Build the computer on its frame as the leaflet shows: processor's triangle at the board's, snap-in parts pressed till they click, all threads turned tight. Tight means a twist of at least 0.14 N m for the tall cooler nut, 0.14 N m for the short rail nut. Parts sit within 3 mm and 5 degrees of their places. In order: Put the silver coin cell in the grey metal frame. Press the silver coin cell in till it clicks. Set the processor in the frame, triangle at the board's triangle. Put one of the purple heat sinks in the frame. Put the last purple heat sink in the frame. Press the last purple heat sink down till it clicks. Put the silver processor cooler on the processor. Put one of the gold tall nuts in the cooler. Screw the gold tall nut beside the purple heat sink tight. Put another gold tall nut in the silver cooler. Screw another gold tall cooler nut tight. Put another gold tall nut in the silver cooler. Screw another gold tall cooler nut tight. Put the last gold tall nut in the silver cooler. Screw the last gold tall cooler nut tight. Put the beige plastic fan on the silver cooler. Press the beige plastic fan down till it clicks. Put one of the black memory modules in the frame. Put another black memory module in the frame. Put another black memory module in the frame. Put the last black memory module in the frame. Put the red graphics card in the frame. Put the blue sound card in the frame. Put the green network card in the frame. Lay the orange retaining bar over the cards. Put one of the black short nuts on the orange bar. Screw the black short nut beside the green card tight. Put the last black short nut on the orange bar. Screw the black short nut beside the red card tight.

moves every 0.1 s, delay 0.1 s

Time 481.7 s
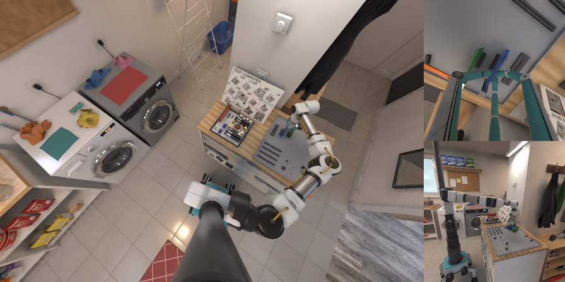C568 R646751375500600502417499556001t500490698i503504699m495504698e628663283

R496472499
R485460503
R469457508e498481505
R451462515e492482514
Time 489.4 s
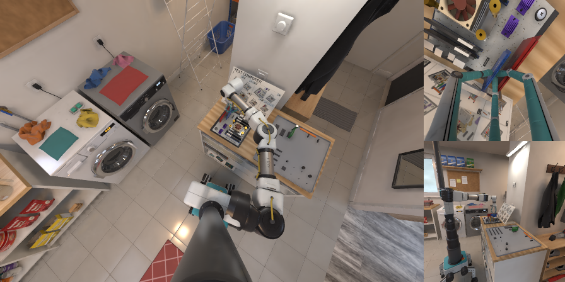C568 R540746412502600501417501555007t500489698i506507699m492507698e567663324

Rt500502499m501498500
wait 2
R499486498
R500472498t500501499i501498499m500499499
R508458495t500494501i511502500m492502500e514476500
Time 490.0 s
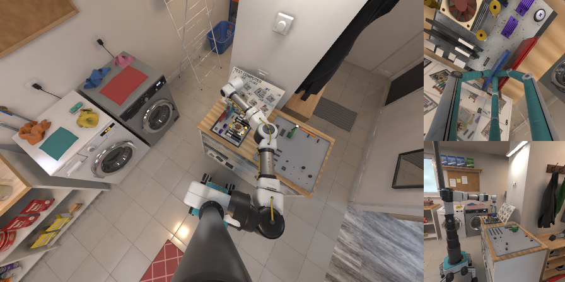C568 R540744412502600501417501555007t500489698i506507699m492507699e568663323

R519455491t500491502i512503501m491504501
R538465485i508504501
R554478479t500497501
R565491475499500501500e560496477
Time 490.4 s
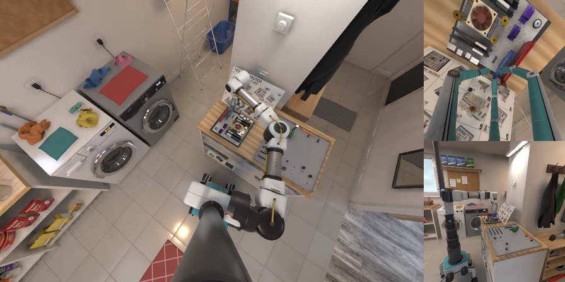C568 R549730409502600502417501555025t500481699i517510699m484510699e578654322

R569498474t500499500e558499473
R568502474e552500473
R568503474e547502473
R567503474e544502471
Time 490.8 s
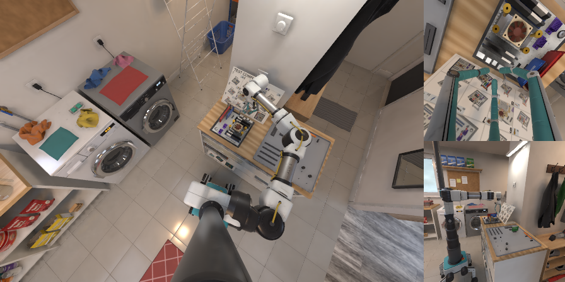C568 R572730401501600501417500555026t500480699i517510699m483510699e598653313

R568502475e540502471
R568502475e537502469
R568502475e533502471
R568502474e531502469
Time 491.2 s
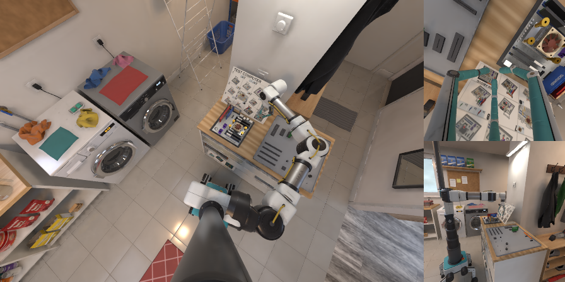C568 R596731392501600501417500555026t500480699i517510699m483510699e613653302

R568502474e527503472
R569502475500500500500e524502473
R568502475
R568502475
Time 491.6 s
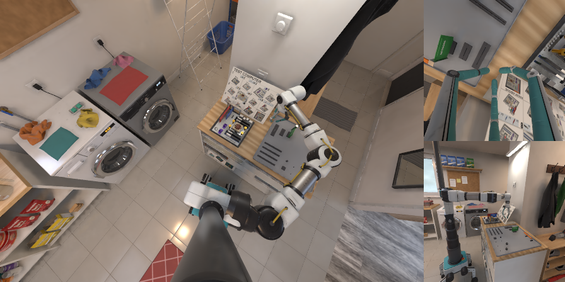C568 R620732383500600501417500555026t500480699i517510699m483510699e624654291

R568502475
R567503475
R564505476e509502486
R554510479
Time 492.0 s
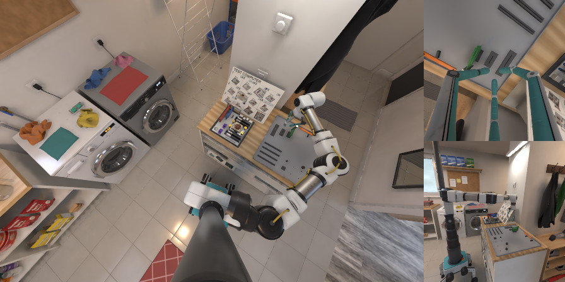C568 R644734374500600501417499555026t500480699i517510699m483510699e629655283

R543515483
R525520489
R511522495
R501515498
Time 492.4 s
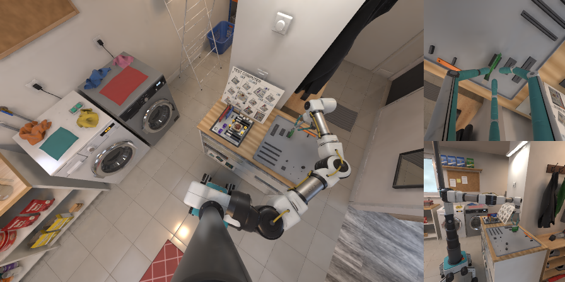C568 R658739369500600501417499555026t500480699i517510699m483510699e631657280

R498507499
R498500499500500500500
hold
hold
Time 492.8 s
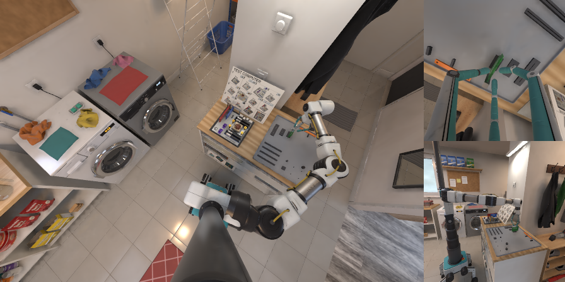C568 R659743369500600501417500555026t500480699i517510699m483510699e631659280

R498503500
R498507499
R498512499500501500500
R498514499
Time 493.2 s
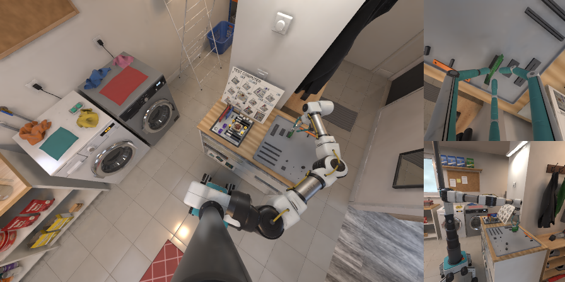C568 R659744369500600501417499555026t500480699i517510699m483510699e630660280

R498513499
R498510499
hold
R499501499
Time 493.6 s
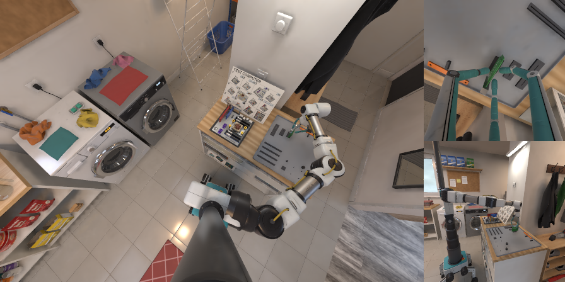C568 R658749369500600501417499556026t500480699i517510699m483510699e630662281

hold
Rt500502500i498499500m502499500
Rt500504500i496498500m504498500
Rt500504500i496498500
Rt500504500i496498500m504498500
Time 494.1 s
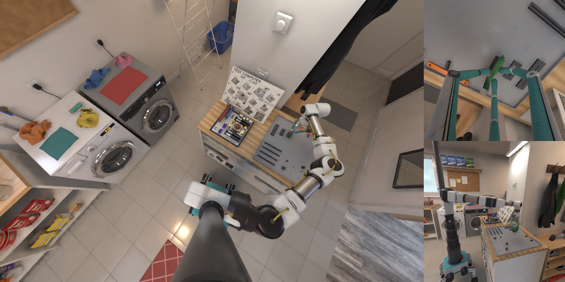C568 R659750369500600501417499556022t500483699i515509699m485509699e630662281

Rt500504500i496498500m503498500
Rt500504500i496498500m503498500
Rt500504500i496497500m504498500
Rt500501500i496497500m504497500
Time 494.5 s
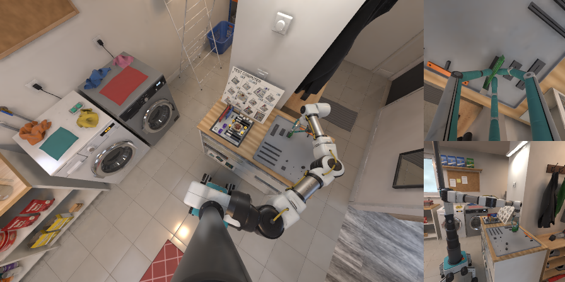C568 R659750369500600501417499556012t500488699i510507699m490506699e630662281

Rt500499500i496497500m499500500
Ri495497500
Ri495496500
Rt500504498i494496497m505497498
